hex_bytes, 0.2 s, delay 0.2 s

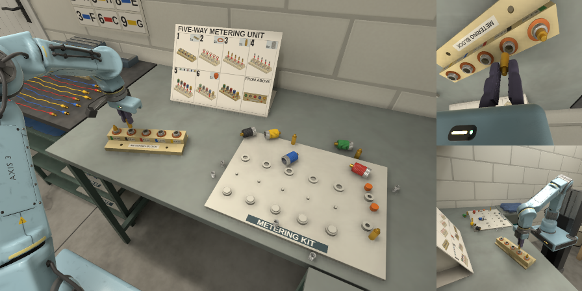R -337 497 646, 0 100 1, -91 0 42, 13. Base. Camera 599, -4 70 71, 100 5 0

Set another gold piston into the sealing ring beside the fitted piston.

80180580B800800800DB7800800800
